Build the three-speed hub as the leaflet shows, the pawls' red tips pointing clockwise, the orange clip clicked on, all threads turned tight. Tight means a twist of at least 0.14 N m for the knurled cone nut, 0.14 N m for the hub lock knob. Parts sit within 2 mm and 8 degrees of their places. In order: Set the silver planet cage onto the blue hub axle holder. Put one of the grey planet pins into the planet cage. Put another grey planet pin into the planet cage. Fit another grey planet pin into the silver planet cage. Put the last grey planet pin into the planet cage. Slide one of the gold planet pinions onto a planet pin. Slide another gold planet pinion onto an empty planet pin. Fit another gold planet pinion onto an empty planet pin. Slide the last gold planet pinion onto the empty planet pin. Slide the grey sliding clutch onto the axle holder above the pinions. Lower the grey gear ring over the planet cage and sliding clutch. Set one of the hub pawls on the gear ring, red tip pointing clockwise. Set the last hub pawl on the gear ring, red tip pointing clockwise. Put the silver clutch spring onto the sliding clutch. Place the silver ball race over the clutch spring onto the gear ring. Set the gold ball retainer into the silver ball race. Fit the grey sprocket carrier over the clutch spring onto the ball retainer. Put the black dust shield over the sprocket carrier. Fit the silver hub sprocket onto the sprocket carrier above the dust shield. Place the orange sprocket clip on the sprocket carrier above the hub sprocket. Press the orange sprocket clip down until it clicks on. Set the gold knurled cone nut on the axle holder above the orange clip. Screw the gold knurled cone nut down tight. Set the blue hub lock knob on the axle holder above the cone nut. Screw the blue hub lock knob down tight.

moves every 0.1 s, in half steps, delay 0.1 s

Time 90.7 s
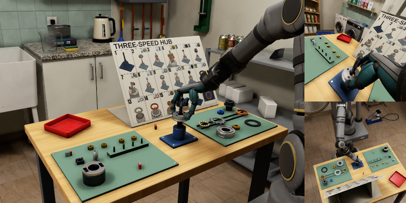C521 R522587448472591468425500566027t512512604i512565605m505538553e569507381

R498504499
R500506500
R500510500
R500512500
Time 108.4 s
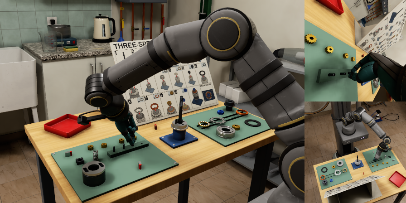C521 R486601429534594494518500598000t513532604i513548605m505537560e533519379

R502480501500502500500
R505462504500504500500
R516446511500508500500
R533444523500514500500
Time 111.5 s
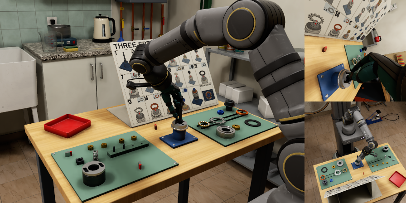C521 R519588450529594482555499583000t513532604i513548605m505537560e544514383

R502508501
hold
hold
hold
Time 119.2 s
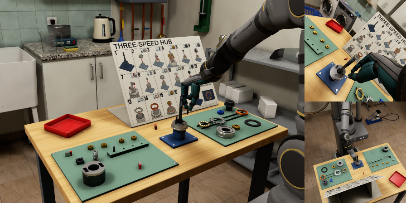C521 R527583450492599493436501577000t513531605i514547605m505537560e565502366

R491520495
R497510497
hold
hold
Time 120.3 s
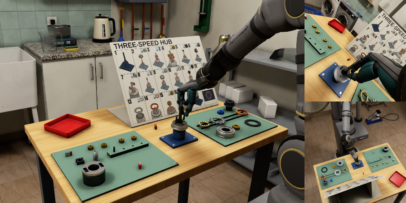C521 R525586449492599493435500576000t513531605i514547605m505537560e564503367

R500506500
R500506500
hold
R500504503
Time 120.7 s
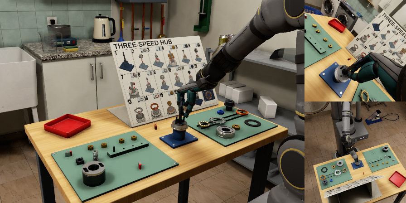C521 R525587449492599493435500576000t513531605i514547605m505537560e564503368

R500504503
R500506503
R500508500
R500508500
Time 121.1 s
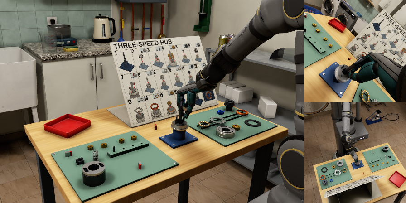C521 R525588449492599493435500576000t513531605i514547605m505537560e563503369

R500510500
hold
hold
hold
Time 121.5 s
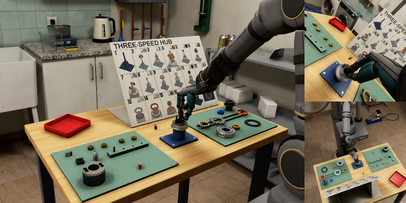C521 R525590449492599493435500576000t513531605i514547605m505537560e563503369

Ri500499500
Rt500501500
Rt500499500i500501500
Rt500498500
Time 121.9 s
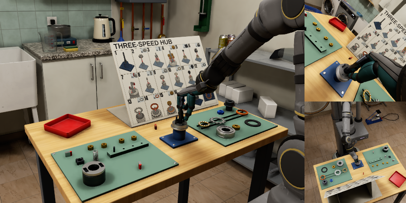C521 R525590449492599493435500576000t513531605i513547605m505537560e563503369

Rt500498500i500502500
Rt500497500i500503500
Rt500497500m500500501
Ri499503500
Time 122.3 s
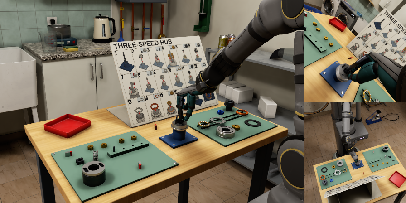C521 R525590449492599493435500576002t512529605i514549605m505537560e563503369

hold
R505488504500498500500m500500501
R509476508501496498500
R517458517504488495500
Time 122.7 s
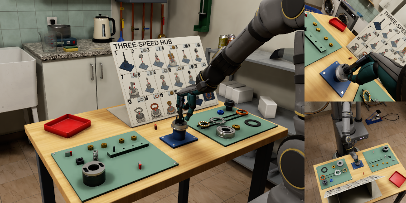C521 R525589449492599493434500575004t512527605i513551605m505537562e563503369

R521446521507480492500
R513432519511472491500
R501422508511468491500
R478418495513464490500
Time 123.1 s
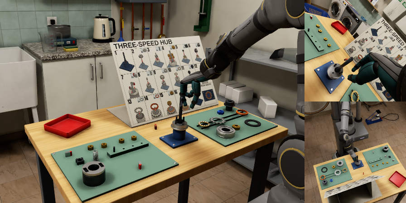C521 R528579452497600497425500567004t512527605i513551605m505537562e564503368

R462420480515462489500
R447430470516460490500
R439442464516460490500
R431460457518458492500
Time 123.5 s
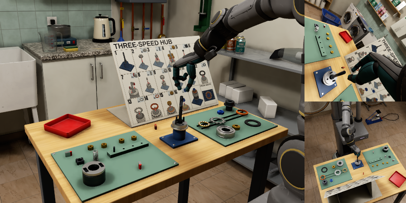C521 R520564448504600508411500545004t512527605i513551605m505537562e565502362

R427478453518460492500
R424502451518458494500
R425520452518460494500
R428540454518460497500
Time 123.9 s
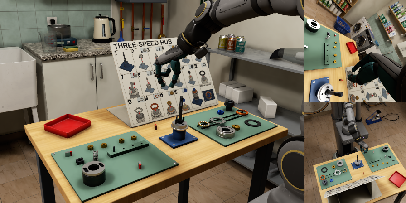C521 R509562441505598519403500524004t512527605i513551605m505537562e565501360

R428552454518460497500
R428564454517462499500
R427572453516464500500
R423580452511476502500
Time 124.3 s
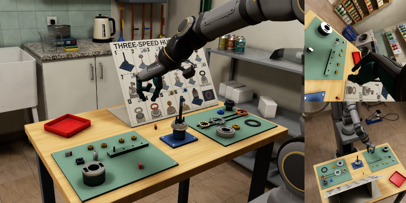C521 R496572433501595531400501500004t512527605i513551605m505537562e564501360

R421584451
R423584452502496501500
R427580456
R442568466
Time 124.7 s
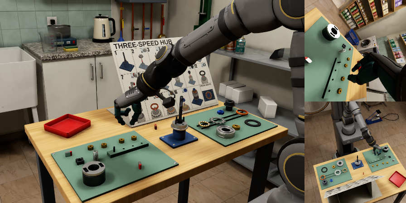C521 R482586425498594534400500492004t512527605i513551605m505537562e558503364

R460556476
R479534487
hold
hold
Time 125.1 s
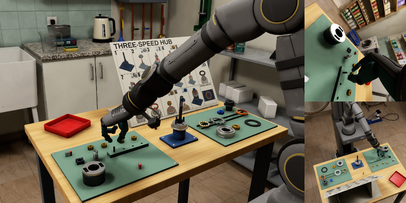C521 R475596420497594534400500492004t512527605i513551605m505537562e552505369

hold
R502510501
R502522501
R502528501
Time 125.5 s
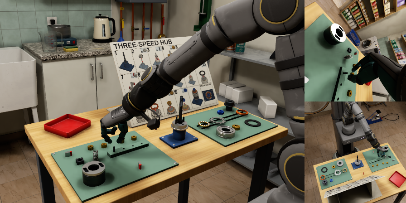C521 R475597420497594534400500492004t512527605i513551605m505537562e552506370

R500526500
hold
hold
R502500501
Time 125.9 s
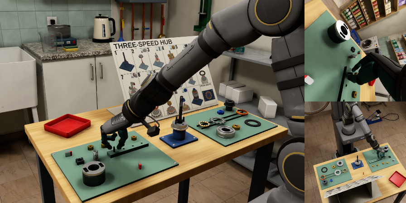C521 R475601420497594534400500492004t512527605i513551605m505537562e552507373

R502500501
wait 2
Rt500503500i500498500
Rt500505500i500495500
Rt500502499i500498499
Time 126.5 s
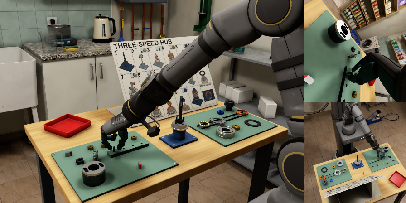C521 R475601420497594534400500492003t513528605i513551605m505537562e552507373

Rt500502499i500498499m500500499
Rt500501500i500499500m500499500
Rm500500499
Rt500501500i500499500
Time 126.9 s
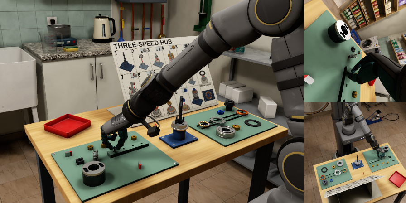C521 R475601420497594534400500492000t513531604i513548605m505537562e552507373

Rm500500499
Rt500501500i500498500
Rm500500499
hold
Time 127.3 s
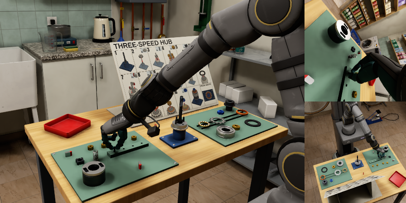C521 R475601420497594534400500492000t513531604i513547605m505537561e552507373

Rt500502499
Rt500503499i500498499
hold
Rt500502500
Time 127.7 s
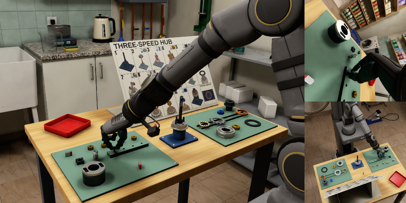C521 R475601420497594534400500492000t513532604i513547606m505537560e552507373

hold
hold
R502480501
R506460502
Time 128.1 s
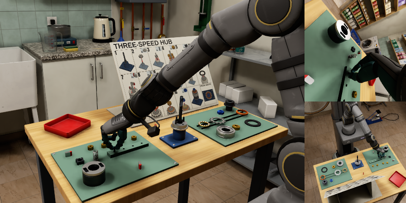C521 R475601420497594534400500492000t513532605i514547605m505537560e552507373

R521446510
R540448518500498500500
R566452533500496500500
R590458543
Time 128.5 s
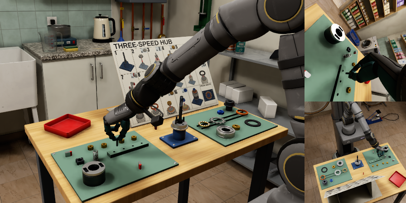C521 R478593421497594534400500492000t513532605i514547605m505537560e554504368

R606464551498494499500
R613470552498494499500
R615474553498494499500
R615478553500494500500
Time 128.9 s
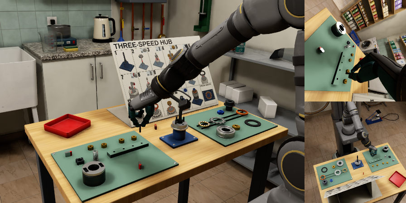C521 R494586429496594534401500488000t513532605i514547605m505537560e561502364

R612482554
R606488551500496500500
R591496544500496497500
R571506534500496497500
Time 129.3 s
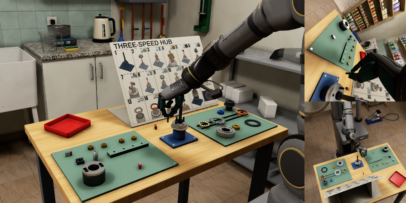C521 R516583440494594534401499485000t512532605i514547605m505537560e565502365

R544516522
R522524511
R507520504
R502512501
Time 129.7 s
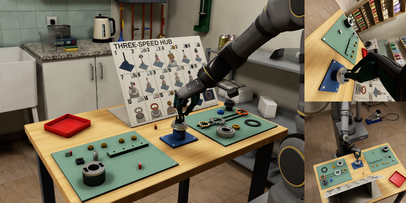C521 R524586443495594534401500484000t512532605i514547605m505537560e565503368

hold
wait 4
R499498502
hold
hold
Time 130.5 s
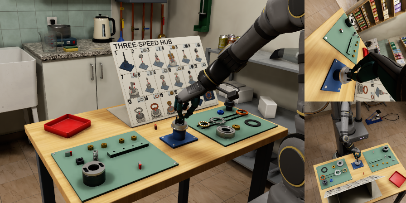C521 R524586443495594534401500484000t512532605i514547605m505537560e565503368

R499500502
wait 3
R500502500
R498504499
hold
